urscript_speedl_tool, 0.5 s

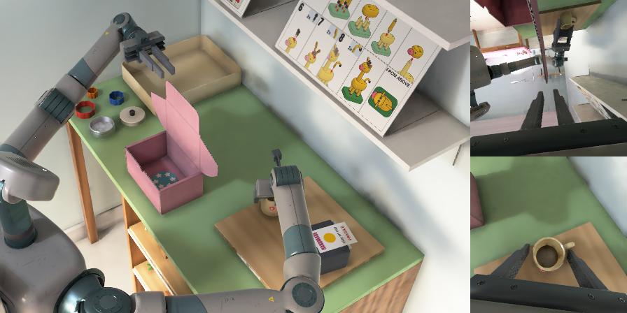R 168 1438 1280, -4 86 51, 100 0 7, 92. L -155 1146 1497, 56 1 -83, 83 0 56, 24. Base. Camera 1497, 3 70 71, 100 -4 0

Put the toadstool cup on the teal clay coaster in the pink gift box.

speedl(in_tool([0.012, 0.001, -0.019, 0.00, 0.01, 0.00]), a=5) # right
rq_move(132) # right
speedl(in_tool([0.000, 0.000, 0.000, 0.00, 0.00, 0.00]), a=5) # left
rq_move(208) # left
set_base([0.000, 0.000, 0.000])
